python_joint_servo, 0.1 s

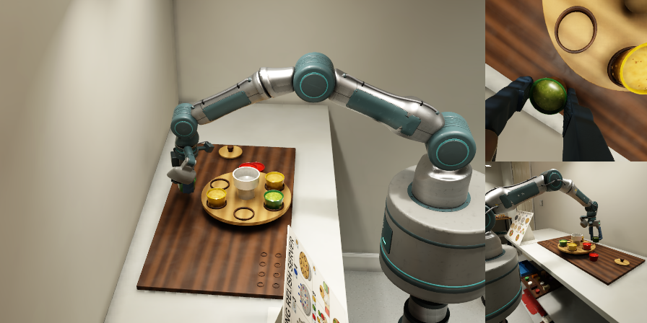R joints -1 59 59 -8 59 -14, 762 -20 936, 4 -12 -99, -31 94 -12, 56. Torso joints 230. Base. Camera 414 1546 2026, 10 -84 -53, -99 -11 0
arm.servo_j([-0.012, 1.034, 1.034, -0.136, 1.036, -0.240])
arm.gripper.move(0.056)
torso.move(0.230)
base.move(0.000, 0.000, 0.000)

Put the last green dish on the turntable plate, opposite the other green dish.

arm.servo_j([-0.003, 0.919, 1.191, -0.143, 1.009, -0.110])
arm.gripper.move(0.047)
